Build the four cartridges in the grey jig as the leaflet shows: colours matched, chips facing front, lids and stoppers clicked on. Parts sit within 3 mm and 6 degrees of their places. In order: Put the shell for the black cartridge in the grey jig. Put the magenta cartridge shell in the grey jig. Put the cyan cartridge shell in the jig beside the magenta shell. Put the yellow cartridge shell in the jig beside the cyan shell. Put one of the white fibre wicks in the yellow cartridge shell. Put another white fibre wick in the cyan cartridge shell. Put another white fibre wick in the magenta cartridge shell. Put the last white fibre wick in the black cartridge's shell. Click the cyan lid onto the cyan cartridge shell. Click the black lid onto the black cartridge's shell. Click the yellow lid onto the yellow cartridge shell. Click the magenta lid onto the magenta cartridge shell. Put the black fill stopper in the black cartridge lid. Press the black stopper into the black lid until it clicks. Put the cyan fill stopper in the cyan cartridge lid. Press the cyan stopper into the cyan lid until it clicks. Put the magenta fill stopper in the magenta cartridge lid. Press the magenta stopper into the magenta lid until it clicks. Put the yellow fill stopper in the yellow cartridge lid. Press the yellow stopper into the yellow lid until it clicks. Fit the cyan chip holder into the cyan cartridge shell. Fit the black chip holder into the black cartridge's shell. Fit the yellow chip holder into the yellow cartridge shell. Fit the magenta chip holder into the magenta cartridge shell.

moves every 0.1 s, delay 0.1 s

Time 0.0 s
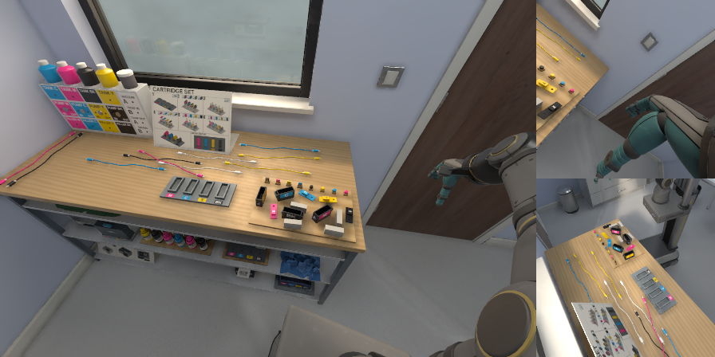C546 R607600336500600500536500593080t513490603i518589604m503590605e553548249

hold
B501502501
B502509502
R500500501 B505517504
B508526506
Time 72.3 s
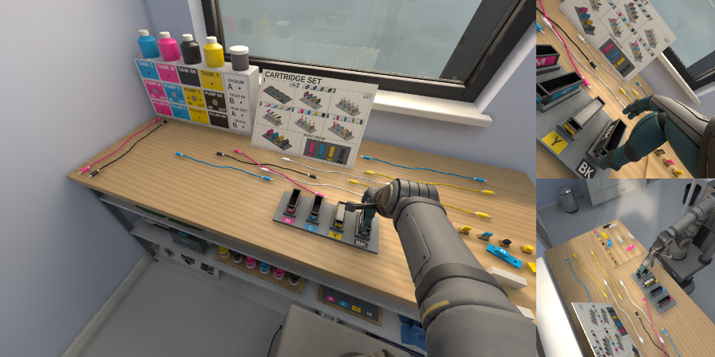C547 R565615328501600501536498593072t513497604i521581606m506582605e531552231

R563499450499499501500
R564500450499499500500
R564501450499499500500
R565501450
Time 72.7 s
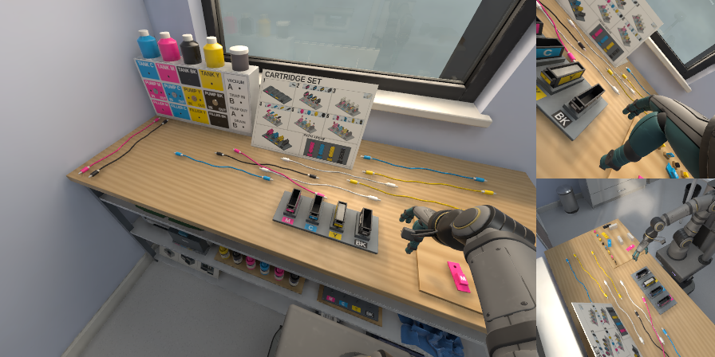C547 R585615312500600501534499594072t513497604i521581606m506582605e533553225

R565501450499499500500
R565502450e516495510
R565503450499499499500e520493516
R565506450499499499500
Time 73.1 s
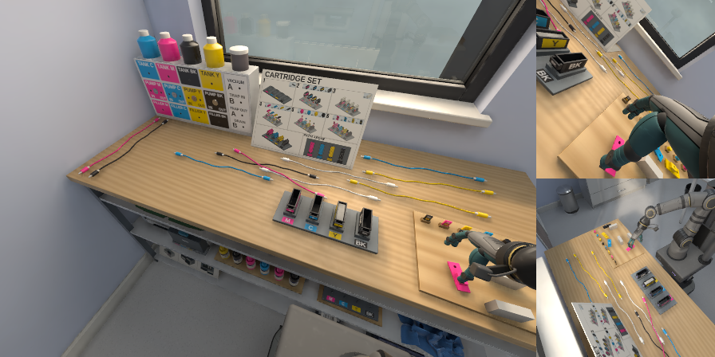C547 R605615296499600501533499594072t513497604i521581606m506582605e537553224

R561510452499499499500
R555515456
R542520467
R527522479
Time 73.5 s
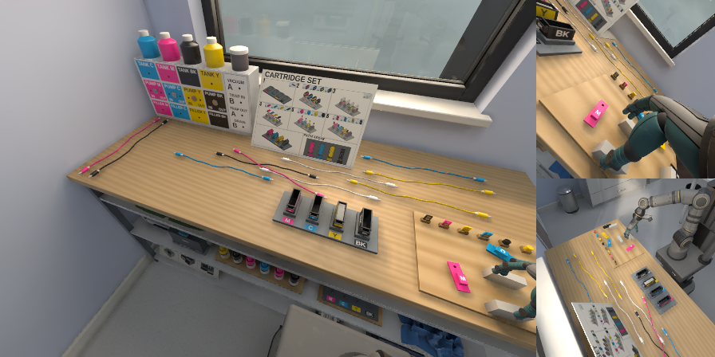C547 R623618281499600501532499595072t513497604i521581606m506582605e545550232

R514518490499500499500
R506511496
hold
hold
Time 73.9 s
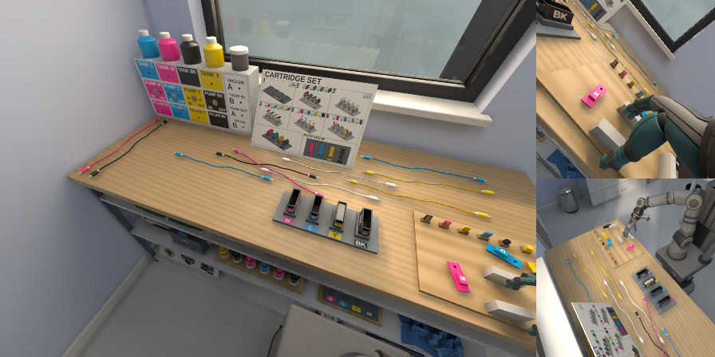C547 R628624277500600500532500595072t513497604i521581606m506582605e551549239

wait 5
R500500501
hold
hold
R500508501t500504500i499497500m500496500
R500514501t500510500i499491500m500491500
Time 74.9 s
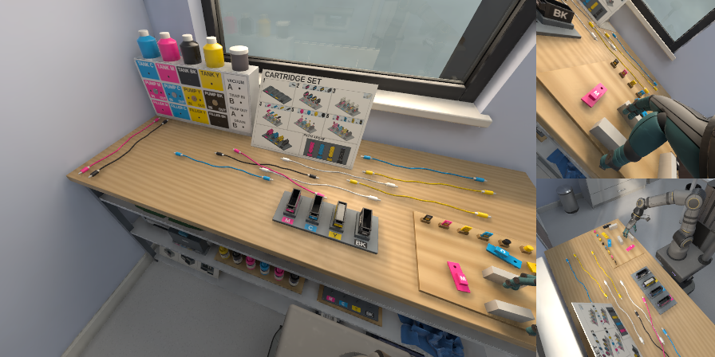C547 R628624277500600500532500595071t513497604i521581606m506582605e551549239

R500517501t500512500i500489500m500488500
R501515500t500512500i500489500m500488500
R501510500t500511500i500489500m500488500
Rt500501500i500499500m500498500
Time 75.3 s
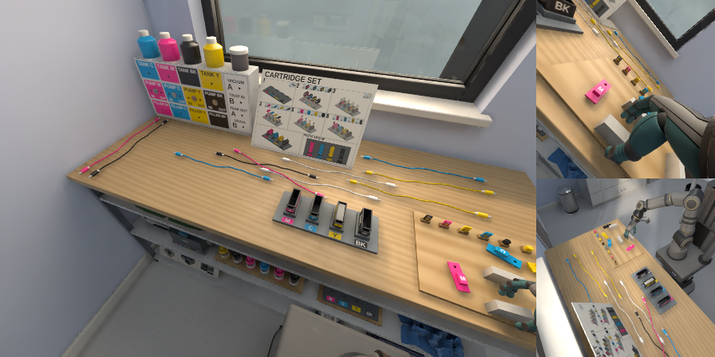C547 R628629277500600500532500595047t513510605i520569606m506569605e552549241

Rt500506499i500498499m500497499
R500501500t499500500i500497500m500497500
Rt500504500i500495500m500495500
Rt500504500i500495500m500496500
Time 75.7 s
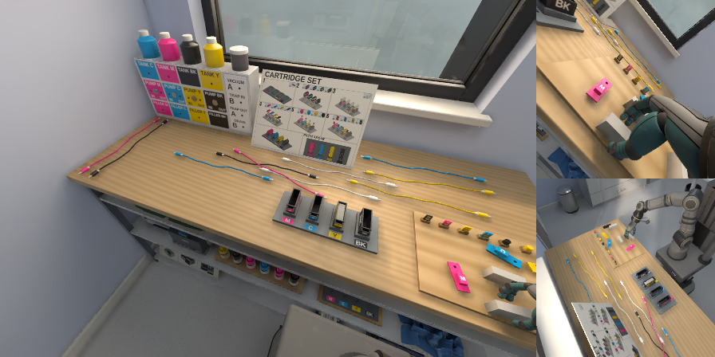C547 R628630277500600500532500595037t512514604i520565605m506564605e553549242

Rt501507499i500498499
Rt501514498i499494499m500494499
Rt500502500i500497500m500496500
Rt499501501i500497501m500496501
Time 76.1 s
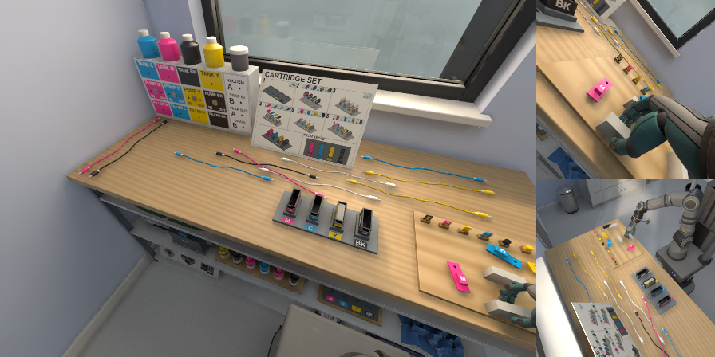C547 R628630277500600500532500595023t513523603i519559605m506559605e553549242

Rt499500501i501497501m500496501
Ri500496500m500495500
Rt500504500i500494500m500494500
Rt500504500i500494500m500494500
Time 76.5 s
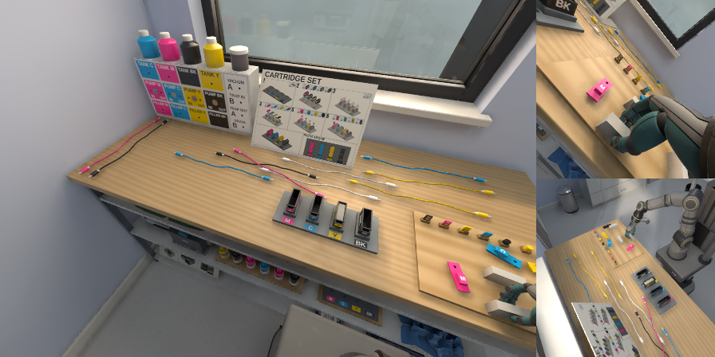C547 R628630277500600500532500595019t513523604i520555605m506554606e553549242

Rt500499500i500495500m500499500
Rt500502500i500498500m500498499
Rt501510497i499497498m499495497
Rt502517495i499495498m499493497
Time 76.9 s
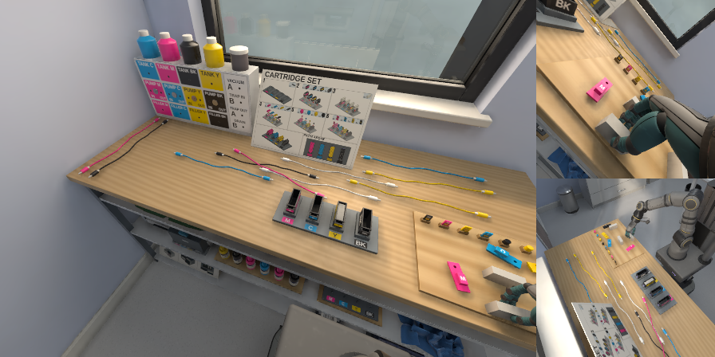C547 R628630277500600500532500595016t512523605i520552606m506552606e553549242

R500498501t502518494i499493497m499492496
R500490501
R499479502i499492498
R496464505500499500500m500492497
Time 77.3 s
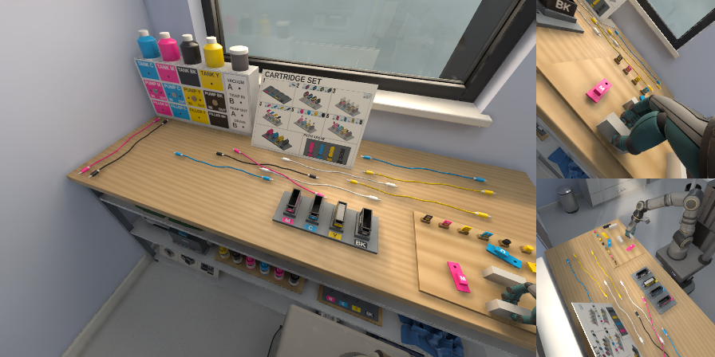C547 R628628277500600500532500595013t513525604i520552605m505551605e552549241

R487456510500495500500
R471458522500488500500
R455467532500480500500
R444477540500474500500
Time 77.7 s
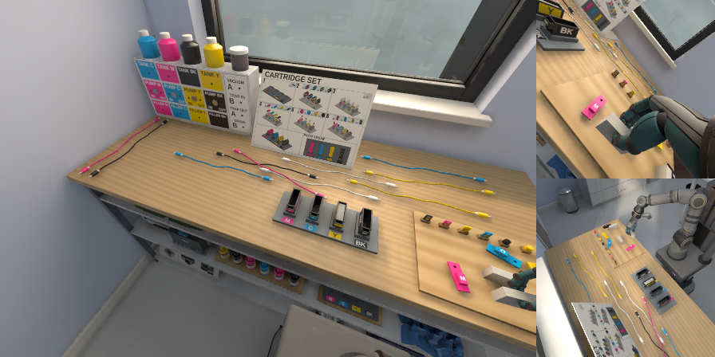C547 R623616281500600500525500597013t513526604i520552606m506551605e547550234

R439486543500470501500
R436492545500468501500
R435496546500467501500
R435498547500466501500
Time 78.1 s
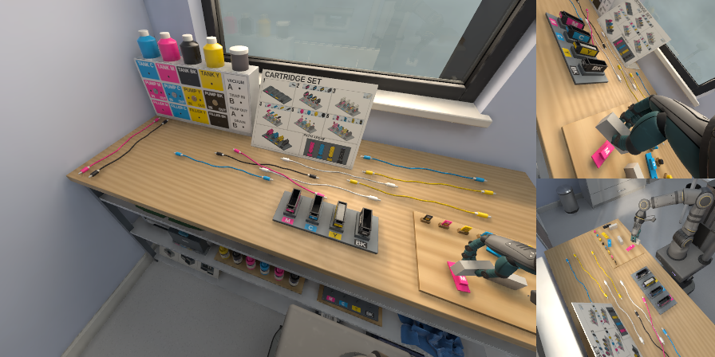C547 R604611295500600500493500600013t513526604i520552606m506551605e544551228

R435500547500466501500
R435501547500466501500
R434501547500467501500
R434501546501467501500
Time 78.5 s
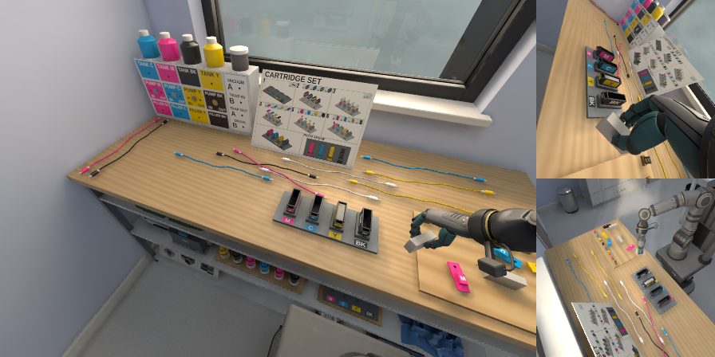C547 R583611310501600499458501591013t513526604i520552606m506551605e546550229

R434500546501467501500
R435501546501467501500
R435501547500466501500
R435503547500467501500
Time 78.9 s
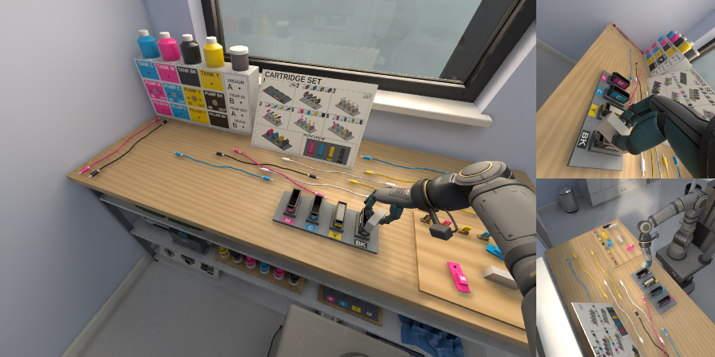C547 R563611324501600499428501570013t513526604i520552606m506551605e549549239

R436504546500469501500
R440506543501474501500
R448509537501481501500
R462512527
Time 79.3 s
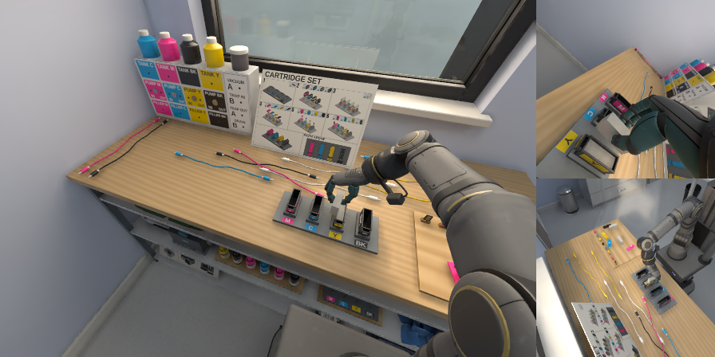C547 R543612339501600499410501543013t513526604i520552606m506551605e548550255

R476514516t501515496i498491497
R489510508
hold
hold
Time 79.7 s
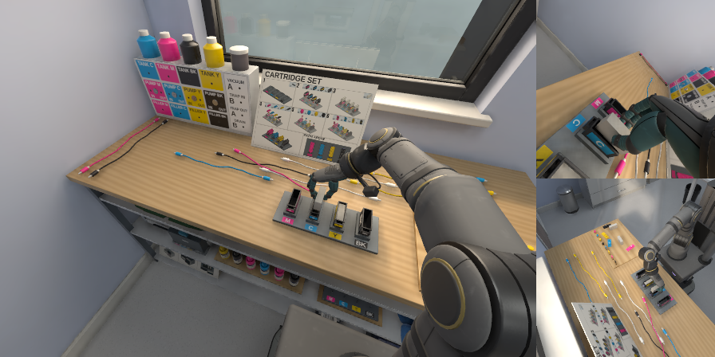C547 R535616344500600500407500537013t513525604i520552606m506551605e547552262

hold
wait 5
Rt502516495i499492497
hold
hold
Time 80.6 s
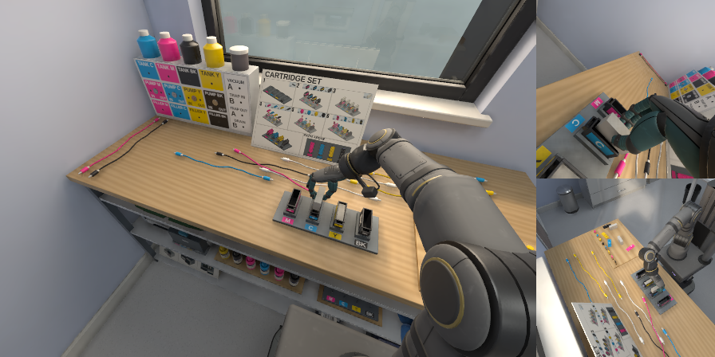C547 R535616344500600500407500537013t513525605i520551605m506551605e547552263

hold
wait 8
R501500499500498500500
R500502498501495500500
R499504498501495500500
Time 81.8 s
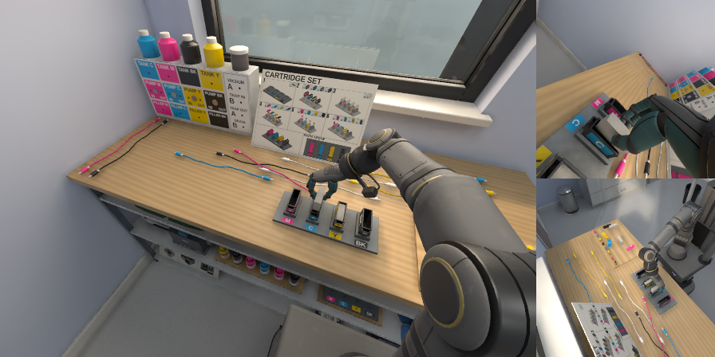C547 R535616344500600500407500536013t513525605i520551605m506551605e547552263

R499506499
R500507500500498500500
R501508500
R501508500
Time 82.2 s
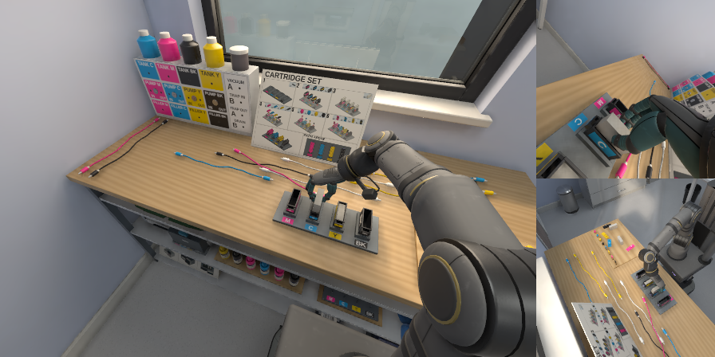C547 R535618344500600501405500532013t513525605i520551605m506551605e547552263

R501507500
R501507500
R501507500
R500507500
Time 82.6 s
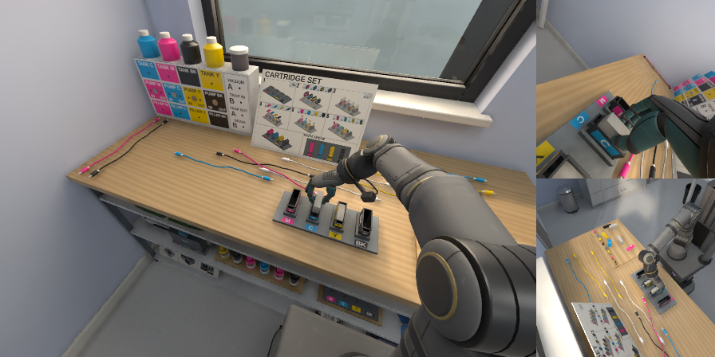C547 R535620344500600501405500532013t513525605i520551605m506551605e547552264

hold
hold
R501500500
hold
hold
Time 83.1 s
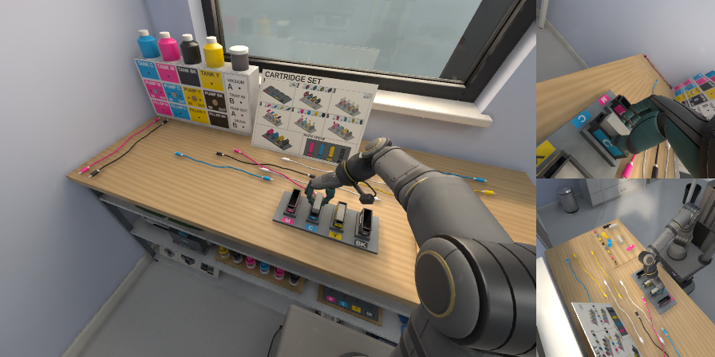C547 R535622344500600501405500532013t513525605i520551605m506551605e547552265

Rt501510497i499495498m500495498
Rt500502500i500499500m500499500
R501499500t500499500i500501500m500501500
Rt500499500i500502500m500502500
Rt500498500i500502500m500502500
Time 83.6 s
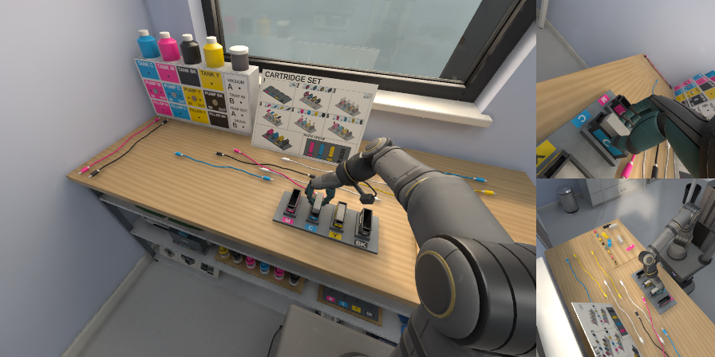C547 R535622344500600501405500532016t513523605i520553606m506552606e547552265

Rt500498500i500503500m500503500
Rt500493500i500507500m500508500
Rt500495500
Rt500497500
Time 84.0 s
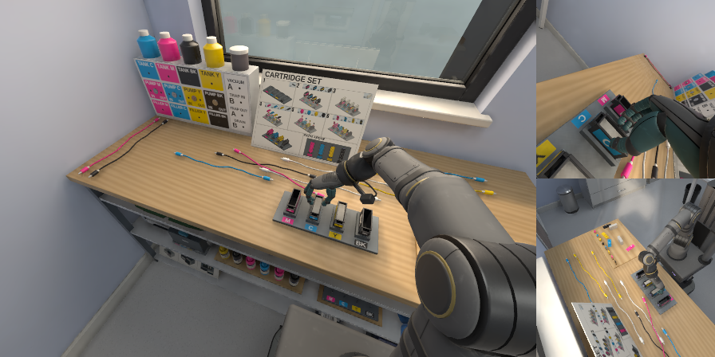C547 R535622344500600501405500532025t513519605i520557605m506557606e547552265

hold
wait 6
R501496500
R502488499
R510482495500502500500
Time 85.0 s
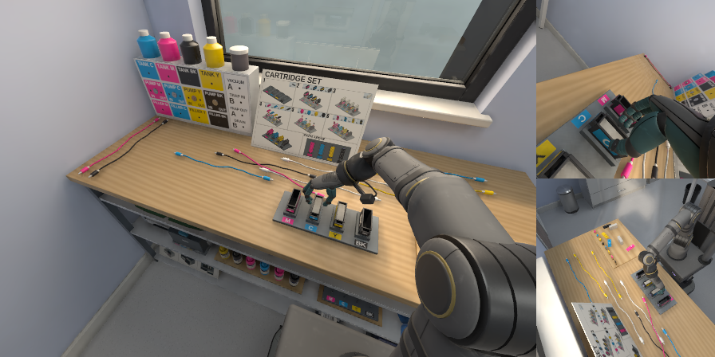C547 R535622344500600501405500532030t513518605i520561605m506561606e547552265

R528481487500507500500
R546485479500515500500
R562490472500524500500
R570494467500532500500
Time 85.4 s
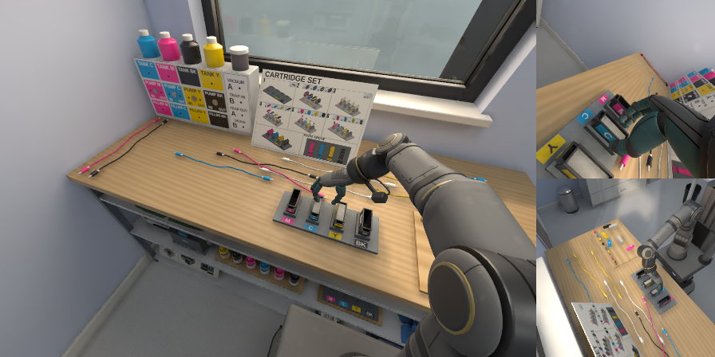C547 R542616341500600501408500538030t513518605i520561605m506561606e548551260

R574496465499536500500
R575498464499538500500
R575499464499539500500
R575500464499539500500
